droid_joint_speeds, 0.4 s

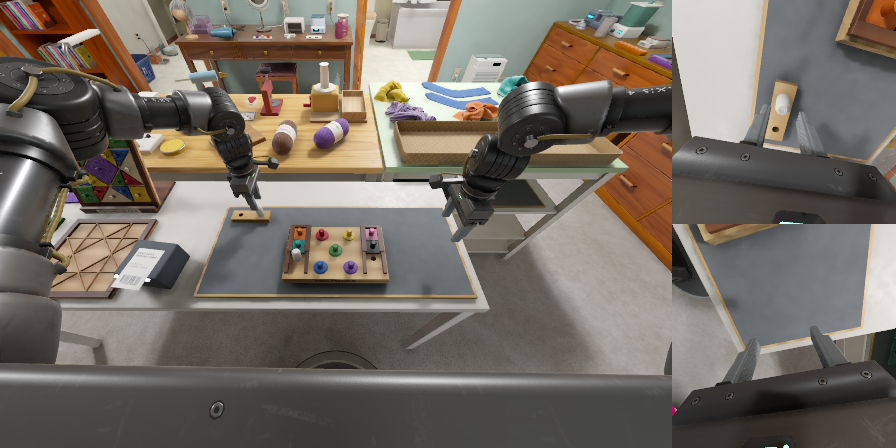R joints 113 40 -121 117 -68 8 73, 475 -292 159, 0 0 -100, 100 2 0, 70. L joints 101 25 -121 79 -66 14 56, 603 262 101, 0 0 -100, -100 -1 0, 37. Torso joints 695. Base. Head 1 53. Camera 125 1 623, 60 1 -80, 2 -100 0

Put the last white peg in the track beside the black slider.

[0.00, 0.00, 0.00, -0.01, 0.00, 0.00, 0.00, 0.36, -0.07, -0.01, -0.01, -0.05, 0.04, -0.03, -0.02, 0.66, 0.000, 0.000, 0.000, 0.000, 0.00, 0.00]
